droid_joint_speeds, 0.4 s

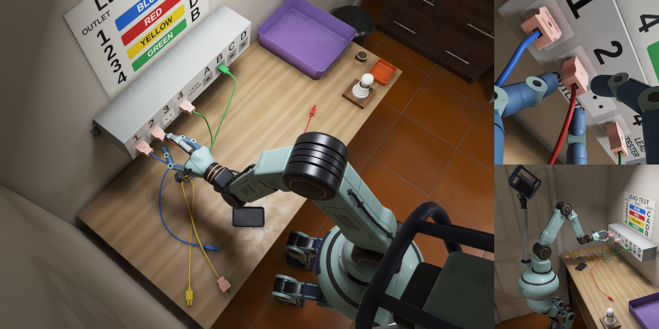R joints 3 24 128 17 -68 55, 588 -99 1044, 94 -32 -7, -25 -83 49, 32, tips 0 -27 147, 20 11 146, -20 11 146. Torso joints 242. Base. Camera 267 280 1978, 9 -38 -92, -94 -33 4

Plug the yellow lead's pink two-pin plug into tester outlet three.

[0.11, -0.47, 0.35, -0.44, 0.31, 0.02, 0.74, 0.000, 0.012, 0.000, 0.000, 0.000, 0.000, 0.000, 0.000, 0.000, 0.000, 0.000, 0.000, 0.000]
